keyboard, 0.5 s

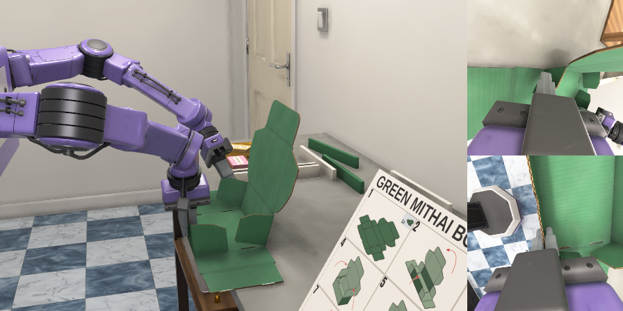R -112 495 1169, -1 96 29, 98 -6 21, 7. L -19 476 1412, 45 76 -47, 17 -60 -78, 0. Base. Camera 539, -1 27 96, 100 3 0

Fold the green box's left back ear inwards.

R> x7 L> d21 f15 s51 i11 q1 j1
